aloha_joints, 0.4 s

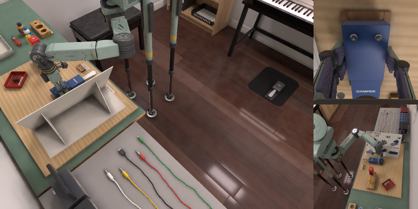R joints -67 104 85 105 75 91 142, 698 108 60, 0 0 -100, -1 -100 0, 57. Torso joints 563. Base. Camera 829 976 941, -39 -42 -82, -72 69 -1
[-1.166, 1.811, 1.486, 1.828, 1.314, 1.587, 2.474, 0.48, 0.563, 0.000, 0.000, 0.000]

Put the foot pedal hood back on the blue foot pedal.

[-1.159, 1.826, 1.500, 1.850, 1.339, 1.588, 2.458, 0.40, 0.563, 0.000, 0.000, 0.000]
